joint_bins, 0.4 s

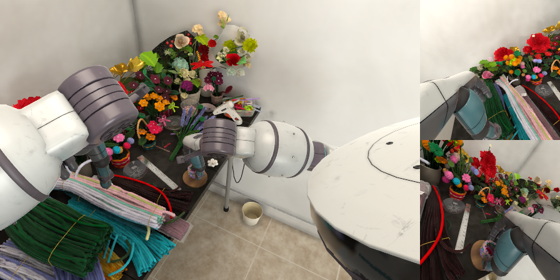R joints 94 22 -66 116 -150 100 -112, 692 83 48, 0 1 -100, 100 9 0, 36, tips 22 29 152, 30 85 154, 6 86 154. L joints 150 74 -90 139 76 -114 107, 538 351 283, 0 0 -100, -64 -77 0, 71, tips 21 -12 153, 30 -103 155, 5 -103 155. Torso joints 283. Camera 89 227 750, 70 -22 -68, -29 -96 1

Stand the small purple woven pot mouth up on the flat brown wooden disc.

129 128 125 127 128 126 130 46 128 128 128 128 128 128 128 128 128 128 128 128 128 128 128 128 152 128 128 128 128 128 128 128 128 128 128
